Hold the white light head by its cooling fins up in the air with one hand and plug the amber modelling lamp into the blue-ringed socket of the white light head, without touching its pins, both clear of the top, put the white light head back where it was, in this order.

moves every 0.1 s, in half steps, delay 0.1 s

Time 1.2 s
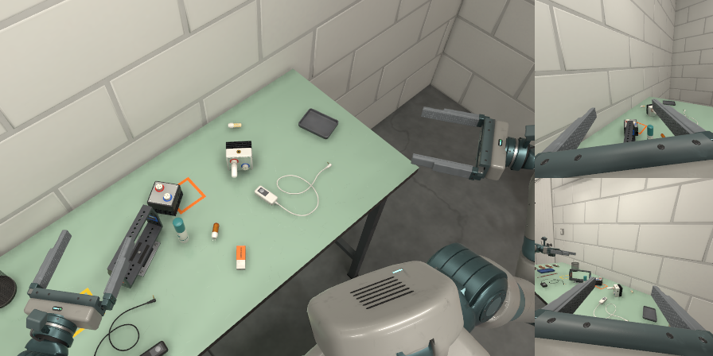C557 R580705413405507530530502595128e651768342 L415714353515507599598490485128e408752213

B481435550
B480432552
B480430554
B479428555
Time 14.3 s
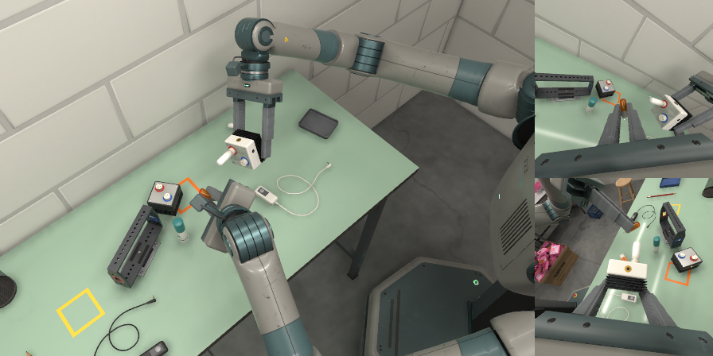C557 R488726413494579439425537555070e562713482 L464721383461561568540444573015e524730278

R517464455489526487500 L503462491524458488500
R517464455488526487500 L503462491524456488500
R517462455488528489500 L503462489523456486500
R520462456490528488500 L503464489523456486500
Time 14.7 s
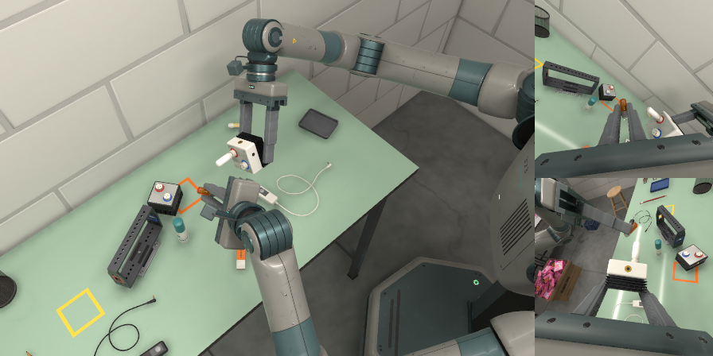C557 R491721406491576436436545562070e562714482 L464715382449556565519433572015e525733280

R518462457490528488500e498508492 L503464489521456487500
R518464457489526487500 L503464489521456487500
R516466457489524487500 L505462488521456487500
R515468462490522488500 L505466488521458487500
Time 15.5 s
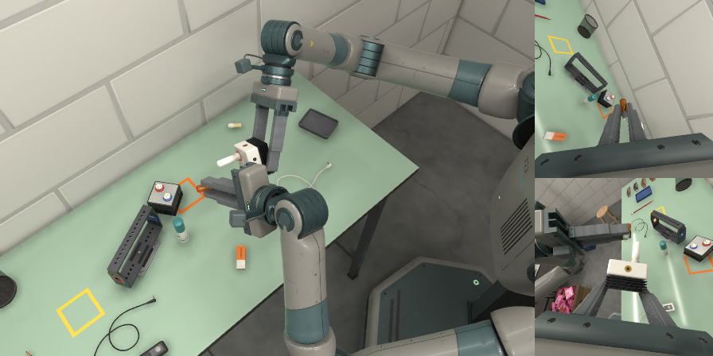C557 R495712395484572432458557571070e561714480 L466706379431552551481419556015e524735290

L518492505
R503496497500500500500 L514496504
hold
hold
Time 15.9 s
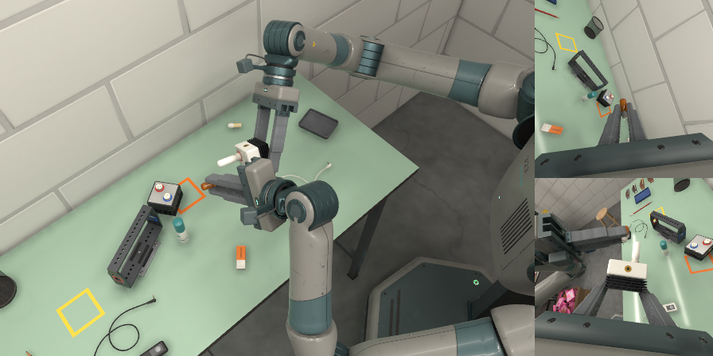C557 R495712395483571432459558571070e561714480 L468705380430551549478418553015e524735293

hold
L509498501
L518498505
L531500511e497494499
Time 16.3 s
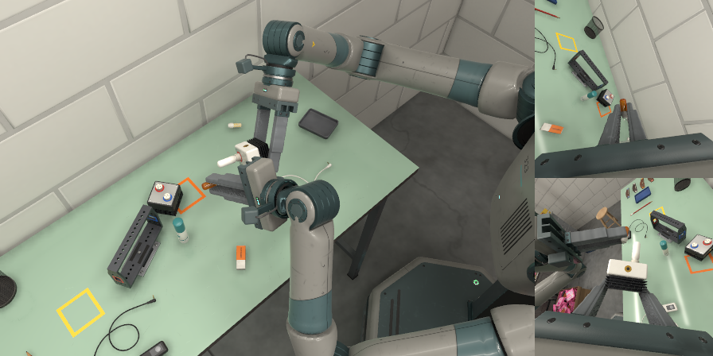C557 R495712395483571432459558571070e561714480 L469705380430551549478418553015e524735293

L541502516e493482490
L543502518498498501500e488470481
L543502518e485464480
L533500513e489474487
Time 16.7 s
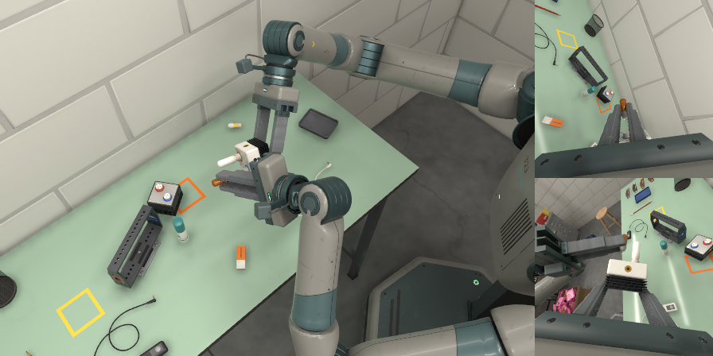C557 R495712395483571432459558571070e561714480 L475706383429551548478419554015e523731291

L524500509e494486494
L514498504500502500500
hold
hold
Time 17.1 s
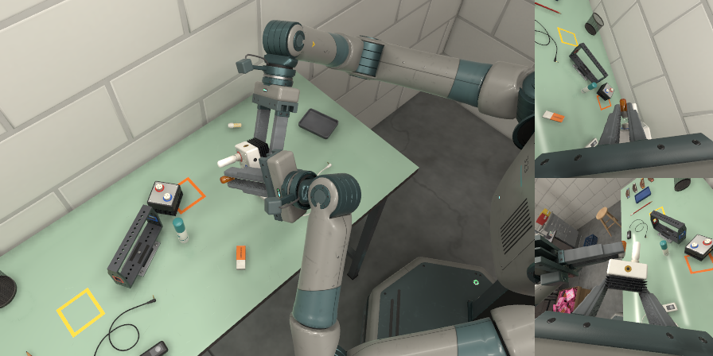C557 R495712395483571432459558571070e561714480 L477706384429551549478419554015e522729290

L504498499
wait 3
L504498501
L507498502
L509498503
L509498503
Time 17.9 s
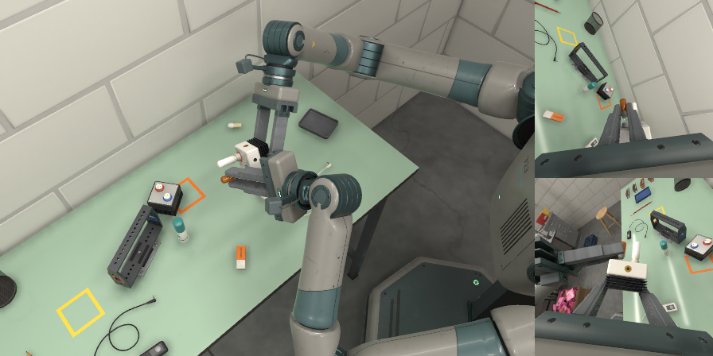C557 R495712395483571432459558571070e561714480 L478706385429551549478419554015e522729291

L510498505
L512498505
L514498506e498496501
L517498507e496490495
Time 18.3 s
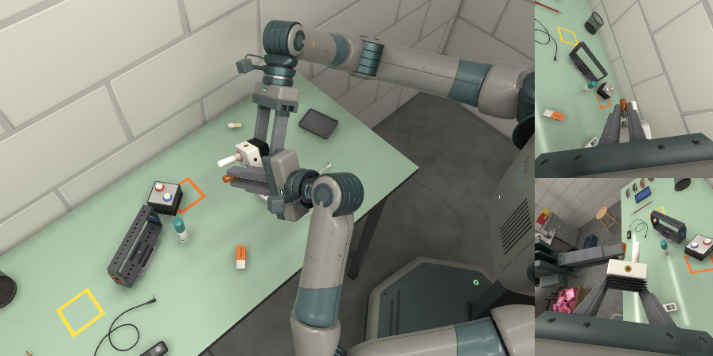C557 R495712395484572432459558571070e561714480 L479706385429551548478419554015e522729291

Le496490495
hold
hold
hold
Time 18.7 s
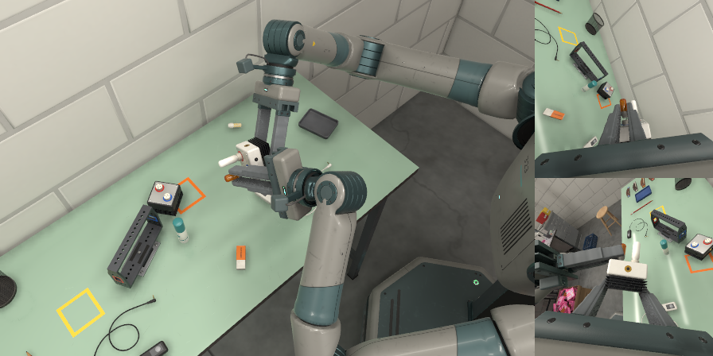C557 R495712395484572432459558571070e561714481 L479706386428551547478419554015e521728291

L512498505
L515498508
L519498509e498494501
L520498510e496490495
Le498492492
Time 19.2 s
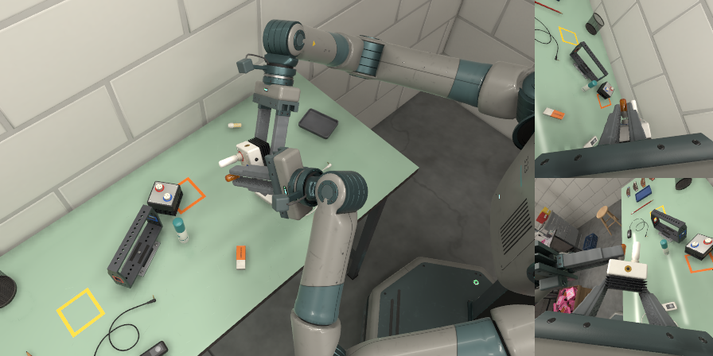C557 R496712395484572432458558570070e561714481 L480706386428551547478419554015e521727291

hold
hold
hold
hold
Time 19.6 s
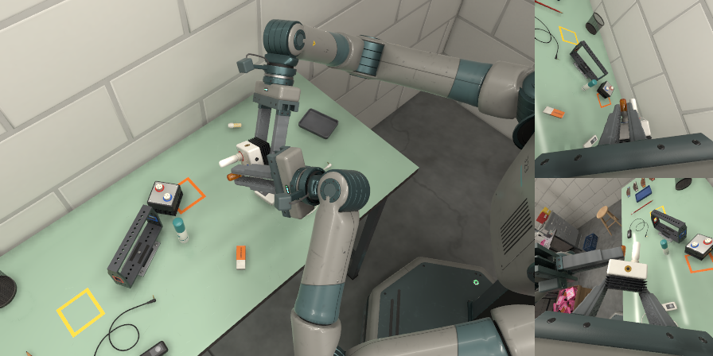C557 R496712395484572432458557570070e562714481 L481706386428551547477419554015e521726290

L505498503
L499498498
L494498495
L492498494
hold
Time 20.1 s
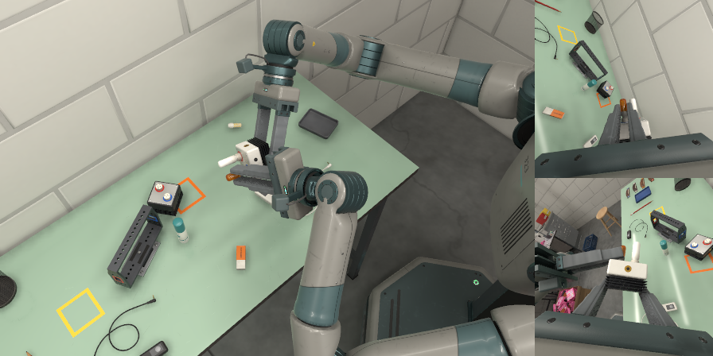C557 R495712395483572432459558571070e561714480 L480706386429551549478419554015e521726289

L496496495
hold
R504496501
hold
R504496501500500500500
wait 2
L502498499500500500500
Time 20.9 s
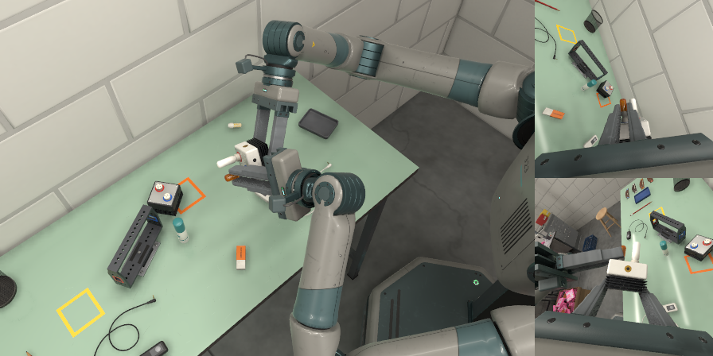C557 R495712394483572432459558571070e561714480 L480706386430552549478419554015e521726289

hold
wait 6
L502498499500500500510
L502498499500500500504
hold
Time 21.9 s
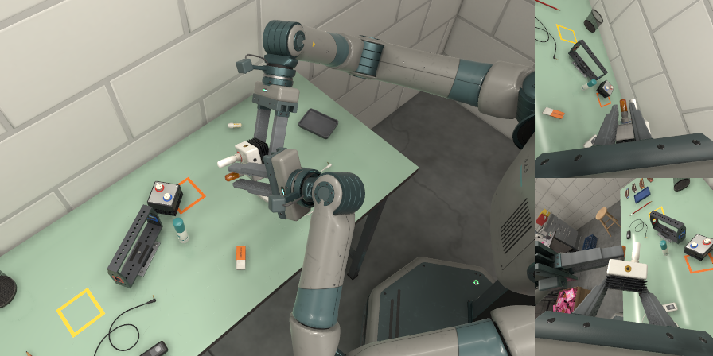C557 R495712395483572432459558571070e561714480 L479706386430552549478419554019e521726289

hold
L504498499500500500509
L503496497
R501498497 L502494493501498502514
L508488487
L519482481501498502532
R500500500501498504500 L530470468e493472473
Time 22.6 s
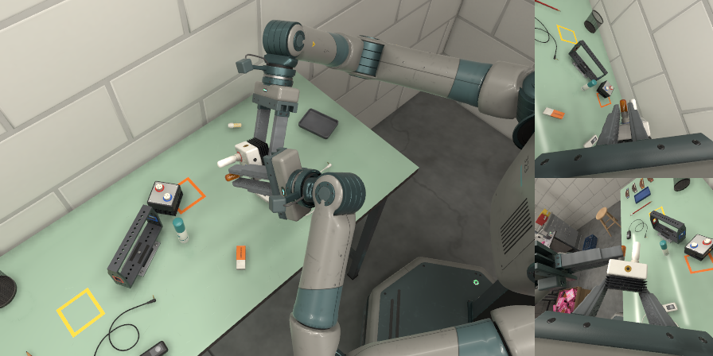C557 R495712394483572432459558571070e561714480 L480706385430551549478419554032e521726288

R500504506502494506500 L535460453e491450451
R495512518505488509500 L532452442e491444440
R491522532507480510500 L524452438
R485532547511472513500 L512460446
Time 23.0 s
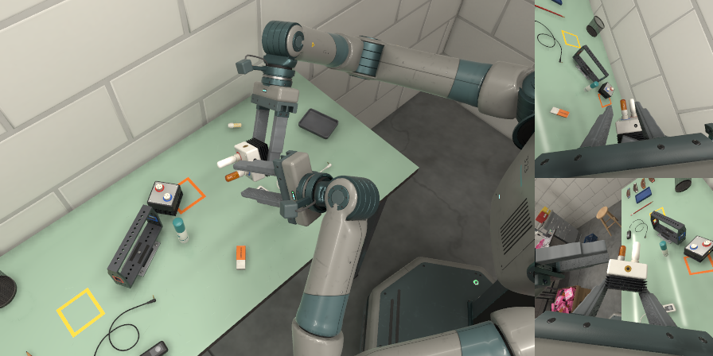C557 R494714396484572433455555570070e562715481 L485700378429551549478418554051e519718281

R483542560514464517500 L506472460
R479546567515458520500 L501482477
R479550572515456522500
R479550574517456522500
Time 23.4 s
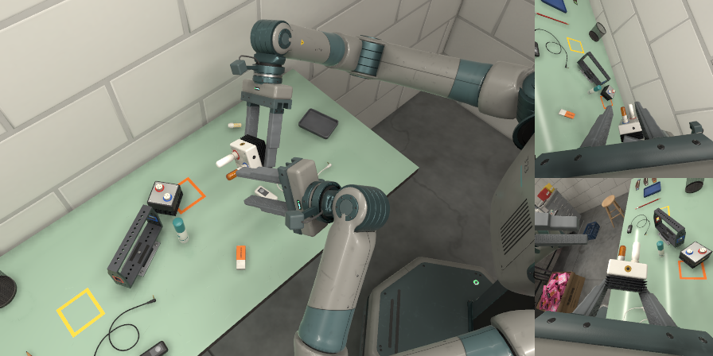C557 R491720405490575435438546563070e562714481 L485696372429551549478419554051e520716277

R479550574517456522500
R477550572518456524500
R477552572518454524500
R477552572516454524500
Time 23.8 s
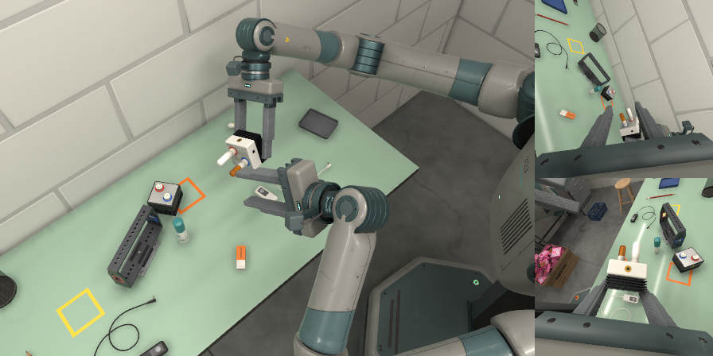C557 R487729416496580440419533549070e561713481 L485695372429551549478419554051e520716276

R477552572515454522500
R477550572515456522500
R475550573518456524500
R475550573518456524500
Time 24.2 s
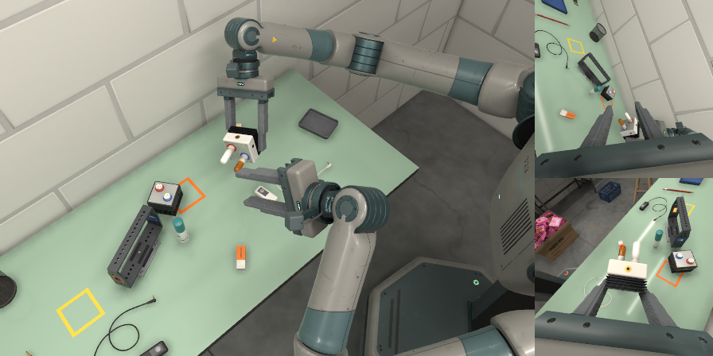C557 R483737428500584446406519530070e560711480 L485695372429551549478419554051e520716276

R475552573518456524500
R477558568515458520500
R479568561514464519500
R483584547511472515500
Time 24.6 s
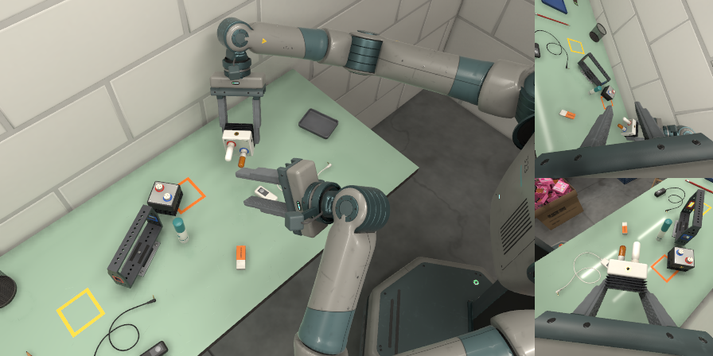C557 R479746439502589454400506508070e559709479 L485695372429551549478419554051e520716276

R489598533508480512500
R494604521504488507500
R499598509
R499580504
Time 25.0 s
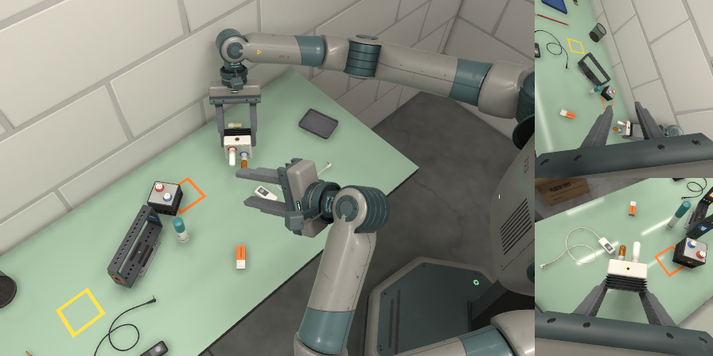C557 R477761444501591458400500497070e560715478 L485695372429551549478419554051e520716276

R502558499
R504536499
R504520499
R502510499
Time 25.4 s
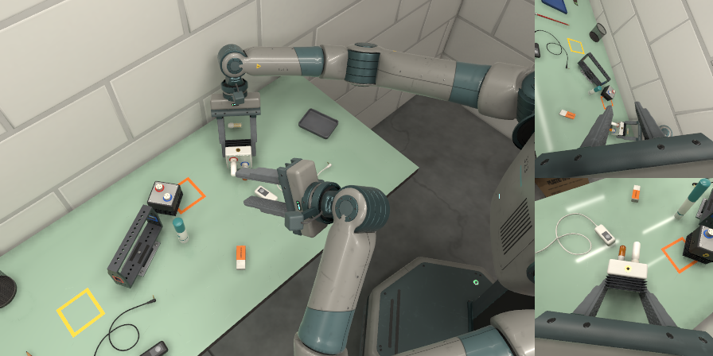C557 R477771444501591458400500496070e561719478 L485695372429551549478419554051e520716276

R502502499
hold
hold
R502500499503498501525
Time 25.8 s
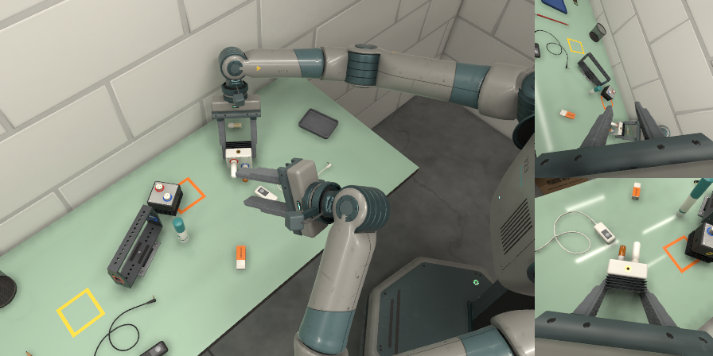C557 R477772445501591458400500497070e561719478 L485695372429551549478419554051e520716276

hold
hold
R504496499500500500500
hold
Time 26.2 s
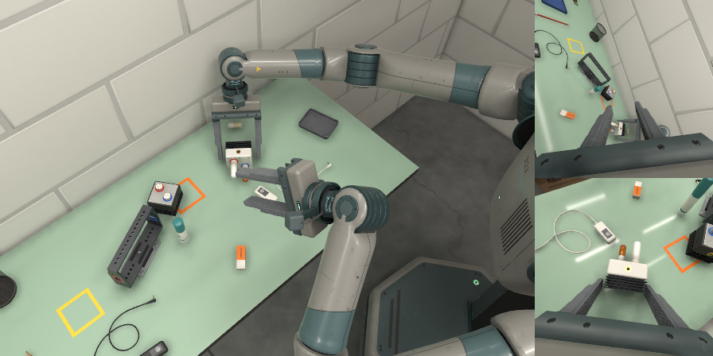C557 R476772444501591459400500496095e561719477 L485696372429551549478419554051e520716276

R503490501
R501480504
R501460508
R502438512
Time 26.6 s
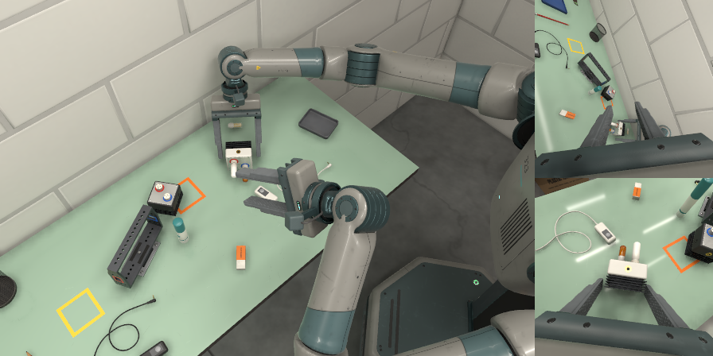C557 R476770445502591459400500496095e560717478 L485696372429551549478419554051e520716276

R505410515
R509388514
R516370510e492446509
R523364501e499438515
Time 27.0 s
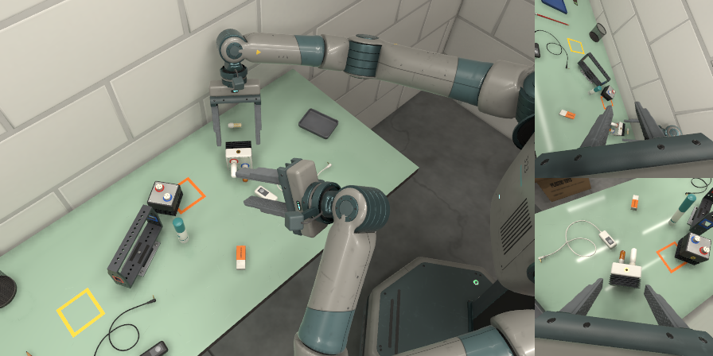C557 R477752448501591459400499496095e560710480 L485695372429551549478419554051e520716276

R531368492e502436520
R534382487e508428527
R531410486e509440522
R524436490e507456515
